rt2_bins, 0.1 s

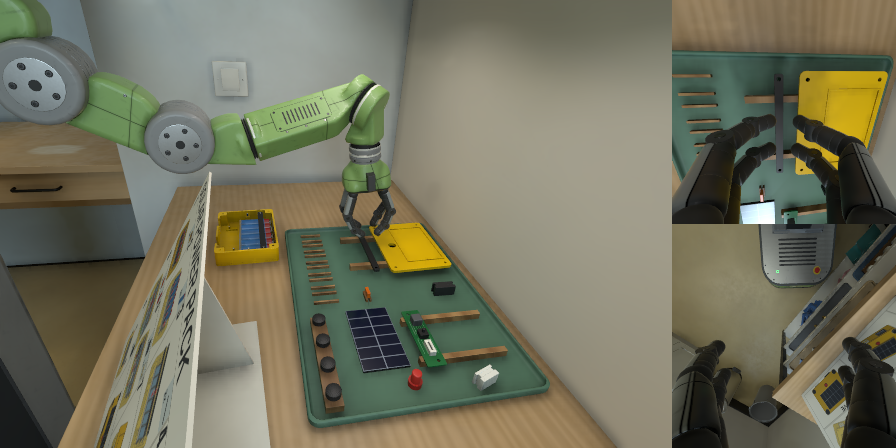R 378 -90 962, 0 0 -100, 0 100 0, 126, tips 18 -74 147, 18 74 147, -18 74 147, -18 -74 147. L 376 653 865, 8 9 -99, 66 74 12, 18, tips 19 17 146, 18 -17 147, -18 -17 147, -18 17 146. Base. Camera 726 86 1237, -53 69 -49, 78 63 5

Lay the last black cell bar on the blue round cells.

0 128 128 128 128 128 128 0 128 128 128 128 128 128 128 128 128 128 128 128 127 128 123 128 128 128 219 128 128 128 128 128 128 128 128 128 128 128 128 128 128 128
